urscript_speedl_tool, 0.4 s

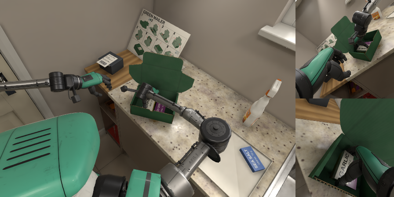R 40 757 624, 7 100 -1, 25 0 97, 96, tips 14 -14 122, 21 108 122, 4 108 124, -12 108 121, -28 102 103. L -171 629 578, 29 92 24, -74 38 -55, 37, tips 15 -21 124, 21 -73 126, 3 -72 126, -13 -73 121, -27 -76 110. Base. Camera 1708, 4 76 65, 100 -5 0

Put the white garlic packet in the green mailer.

speedl(in_tool([0.000, 0.000, 0.012, 0.00, 0.00, 0.00]), a=5) # right
rq_move(0) # right
set_thumb([0.004, -0.023, -0.007]) # right
set_index([0.000, 0.016, -0.005]) # right
set_middle([0.000, 0.009, -0.003]) # right
set_ring([0.000, 0.009, -0.001]) # right
set_little([0.000, 0.000, 0.000]) # right
speedl(in_tool([0.000, 0.000, 0.000, 0.00, 0.00, 0.00]), a=5) # left
rq_move(157) # left
set_thumb([0.000, 0.000, 0.000]) # left
set_index([0.000, 0.000, 0.000]) # left
set_middle([0.000, 0.000, 0.000]) # left
set_ring([0.000, 0.000, 0.000]) # left
set_little([0.000, 0.000, 0.000]) # left
set_base([0.000, 0.000, 0.000])
